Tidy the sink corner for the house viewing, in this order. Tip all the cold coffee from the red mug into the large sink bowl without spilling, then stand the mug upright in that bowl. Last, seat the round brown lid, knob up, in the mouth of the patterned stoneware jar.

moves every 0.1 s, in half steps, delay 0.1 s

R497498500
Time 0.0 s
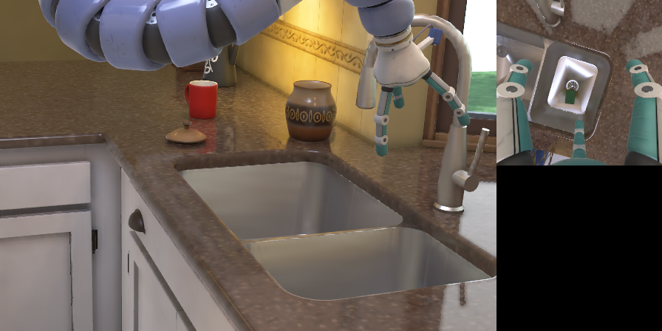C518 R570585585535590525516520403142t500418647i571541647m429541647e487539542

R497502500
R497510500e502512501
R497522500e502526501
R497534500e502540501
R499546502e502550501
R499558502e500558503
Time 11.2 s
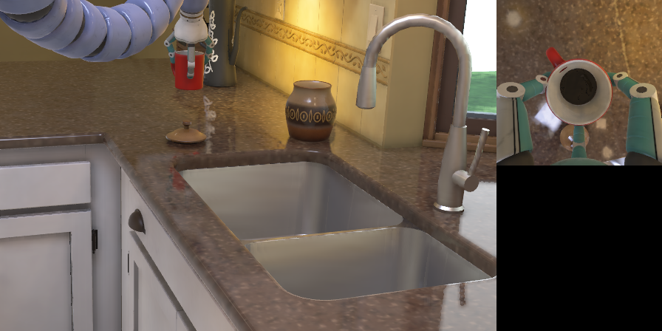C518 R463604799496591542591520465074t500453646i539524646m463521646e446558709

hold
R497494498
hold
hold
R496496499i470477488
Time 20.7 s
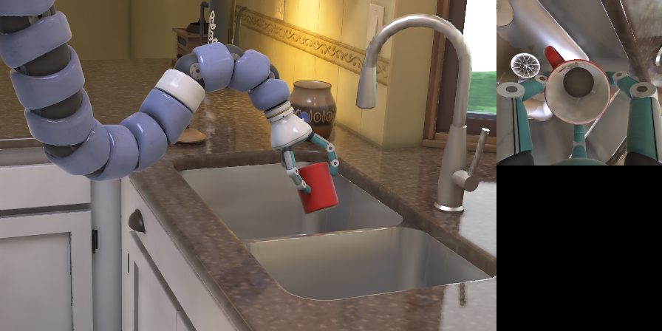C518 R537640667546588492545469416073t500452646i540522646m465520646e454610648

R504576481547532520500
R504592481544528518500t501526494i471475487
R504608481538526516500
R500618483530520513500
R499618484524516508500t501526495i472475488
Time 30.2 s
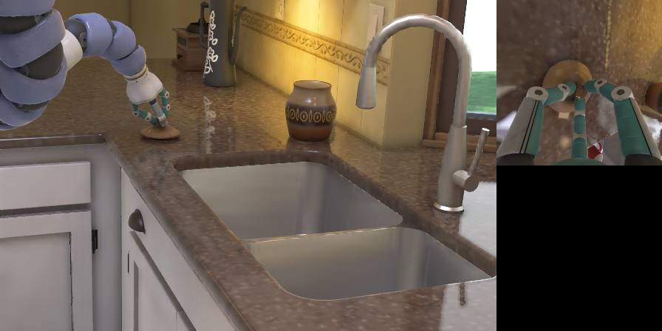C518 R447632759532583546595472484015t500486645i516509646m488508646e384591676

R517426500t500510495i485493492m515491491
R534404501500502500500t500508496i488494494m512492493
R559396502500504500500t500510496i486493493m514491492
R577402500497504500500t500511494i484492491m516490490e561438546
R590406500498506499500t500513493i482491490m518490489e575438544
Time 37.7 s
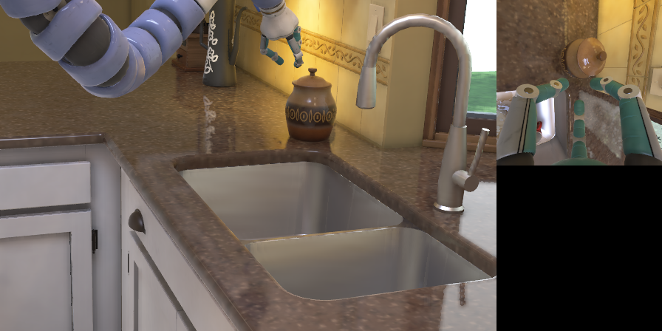C518 R527588749533581549594470485038t500473646i524514646m477513647e456563682

hold
hold
hold
hold
hold
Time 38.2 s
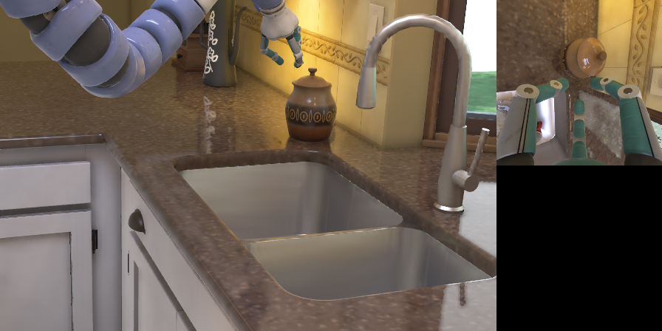C518 R527588749533581549594470485038t500473646i524514646m477513647e456563682

hold
hold
hold
hold
hold
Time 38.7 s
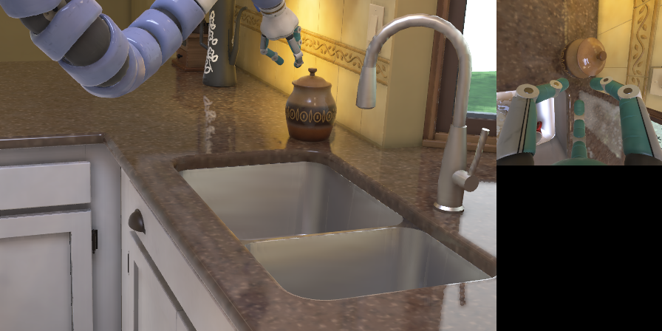C518 R527588749533581549594470485038t500473646i524514646m477513647e456563682

hold
hold
hold
hold
hold
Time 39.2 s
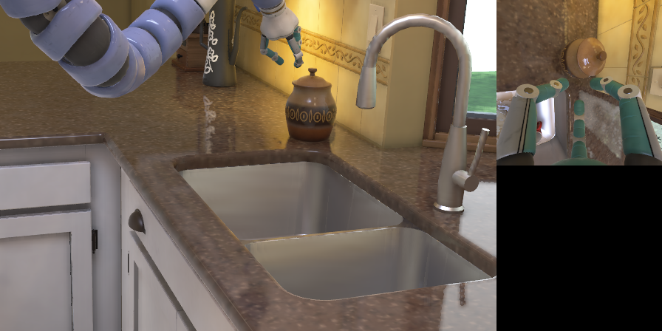C518 R527588749533581549594470485038t500473646i524514646m477513647e456563682

done
